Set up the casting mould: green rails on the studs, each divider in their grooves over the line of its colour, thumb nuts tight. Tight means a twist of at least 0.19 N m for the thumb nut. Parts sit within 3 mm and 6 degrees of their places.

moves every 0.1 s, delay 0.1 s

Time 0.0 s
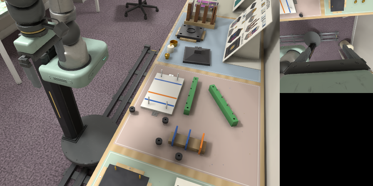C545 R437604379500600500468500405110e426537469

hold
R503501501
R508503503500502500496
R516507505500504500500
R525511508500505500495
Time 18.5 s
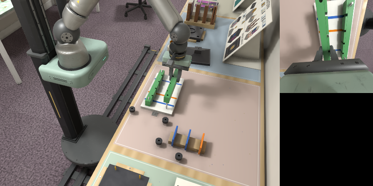C545 R536670445500600500406500534023e479559492

R500500500
R500501500
R500503500
R500504500500501500500
R500504500
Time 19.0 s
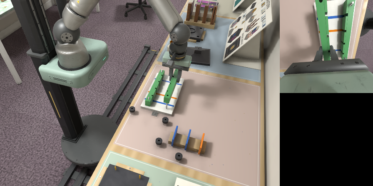C545 R537671445500600500406500534023e480560492

R500504500
R500505500
R500505500
R500505500e504504503
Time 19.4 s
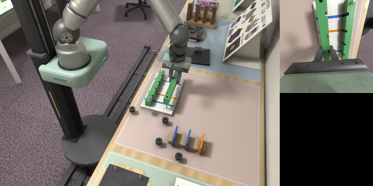C545 R537674445500600500406500535023e481561492

R500505500
R500505500
R500504499
R500505500
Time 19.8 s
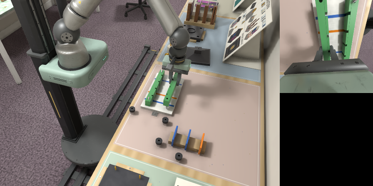C545 R537676445500600500406500535023e482562492

R500505500
R500505500
R500505500
R500505500
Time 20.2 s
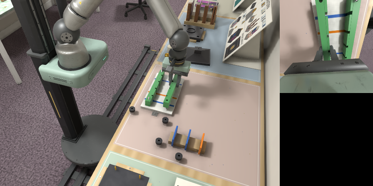C545 R537678445500600500406500535023e483563492

R500504500
R500504500
R500505500
R500505500
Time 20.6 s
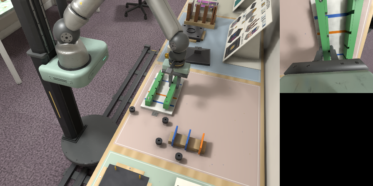C545 R537680445500600500406500535023e485565491

R500504500
R500504500
R500505500
R500505500
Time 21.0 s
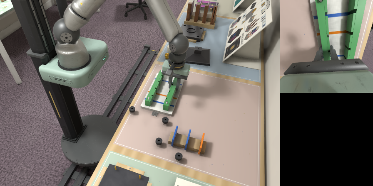C545 R537682445500600500406500535023e486565491

hold
R500500500
hold
hold
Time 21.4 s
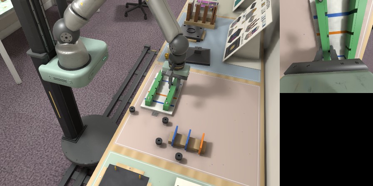C545 R537683445500600500406500535023e486565491

hold
hold
hold
R500500500500500500519
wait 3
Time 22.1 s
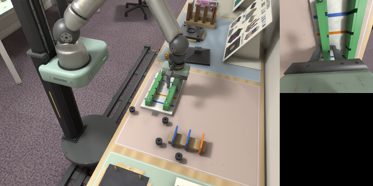C545 R537683445500600500406500535042e486565491

hold
R500498500
R500495500
R500490500
R500485500
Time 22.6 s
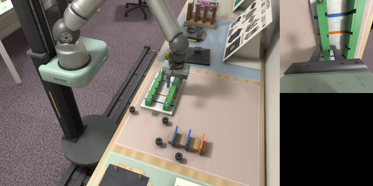C545 R537681445500600500406500535042e485564491

R500481497
R499478491
R499479482
R498483472500500500496
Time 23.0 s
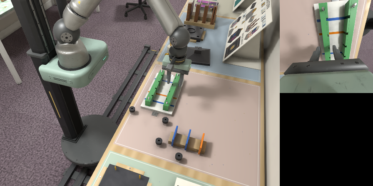C545 R536671441500600500406500535042e481561490

R496490461
R495495451500500500494
R495498444
R495499441500499500497
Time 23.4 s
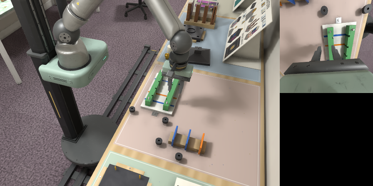C545 R535668420500600500406500535034e484563479

R495499441
R495500441
R495501444e509520466
R496502449499500500497
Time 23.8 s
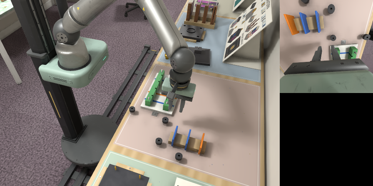C545 R533668397500600501406500534031e487568466

R497503459
R497504469
R498503481
R499503491
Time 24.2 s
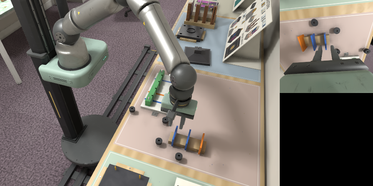C545 R531670380500600500406500534028e489577452

R500503497
R500503499
R500502500
R500501500
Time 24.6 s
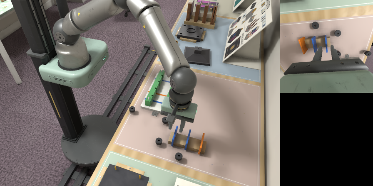C545 R531671379500600500406500534028e489578452

hold
hold
R500502500
R500506500
R500511500
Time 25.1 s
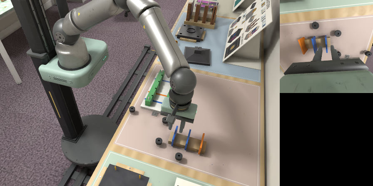C545 R531672379500600500406500534028e490578452

R500514500
R500516500
R500516500
R500512500
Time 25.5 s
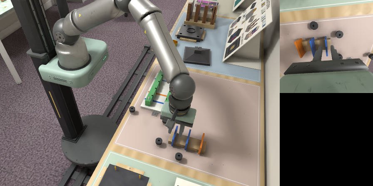C545 R531678379500600500406500534028e491581451

R500507500500500500472
R500503500
R500501500
hold
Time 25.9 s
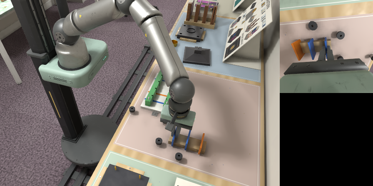C545 R531681379500600500406500534005e492582450

hold
R500498500
R500494500
R500487500
R500482500
R500477501
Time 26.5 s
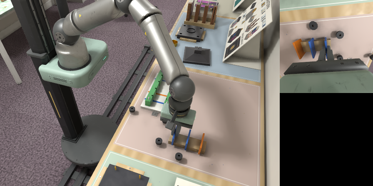C545 R531678379500600500406500534005e491581450

R500475504500498500500
R500476511500494500500
R500480519500490500500
R501486530500484500500
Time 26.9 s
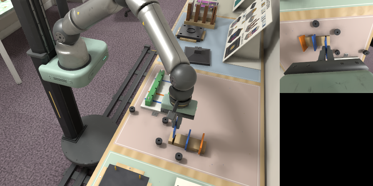C545 R531668381500600500405500530005e488575453

R500491539501478501500
R500495547500474501500e489478528
R501498552500471500500e487477529
R501500555500469500500e484478526
